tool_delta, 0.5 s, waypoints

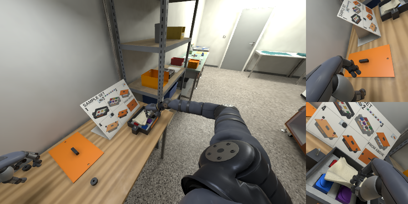R -40 562 585, -21 97 12, -85 -24 46, 0, tips 14 35 124, 24 49 125, 7 51 126, -10 43 56, -22 41 51. L -486 458 163, 0 100 0, -2 0 -100, 37, tips 15 -21 124, 24 -72 126, 6 -73 125, -10 -40 66, -21 -39 59. Base. Head -41 36. Camera 638, 0 59 81, 100 0 0

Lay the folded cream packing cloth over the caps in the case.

R499478511496501500500t502511497i499495498m499495498r500500500l501499501 L500500500500500500499t500500500m500501500r500500500l500500500 B500500500
